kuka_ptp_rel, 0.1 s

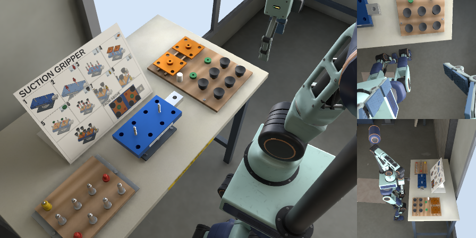R joints -3 -14 -55 119 -14 73 -48, 172 -284 1145, -6 1 -100, 2 -100 -1, 124. Torso joints 383. Base. Camera 43 483 1794, 29 -50 -82, -86 -51 0

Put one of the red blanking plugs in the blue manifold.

PTP_REL {A1 -1.38, A2 0.35, A3 2.03, A4 0.87, A5 0.75, A6 -0.76, A7 0.69}
GRIP(90.0)
